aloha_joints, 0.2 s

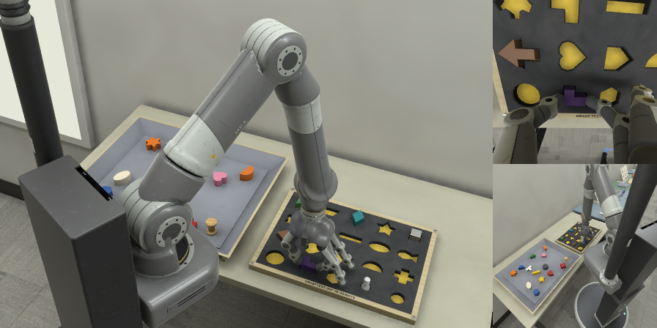R joints 4 41 -5 126 5 14 45, 470 -70 845, 2 -3 -100, 43 -90 4, 37, tips 0 -31 176, 30 106 172, 0 29 178, -30 100 173. Torso joints 840. Base. Camera -369 -734 2042, 52 57 -64, 75 -66 2
[0.065, 0.708, -0.092, 2.204, 0.083, 0.246, 0.789, 0.24, 0.000, -0.031, 0.176, 0.030, 0.106, 0.172, 0.000, 0.029, 0.178, -0.030, 0.100, 0.173, 0.840, 0.000, 0.000, 0.000]

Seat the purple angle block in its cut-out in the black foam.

[0.061, 0.707, -0.094, 2.205, 0.083, 0.245, 0.791, 0.27, 0.000, -0.035, 0.176, 0.030, 0.106, 0.172, 0.000, 0.032, 0.178, -0.030, 0.100, 0.173, 0.840, 0.000, 0.000, 0.000]
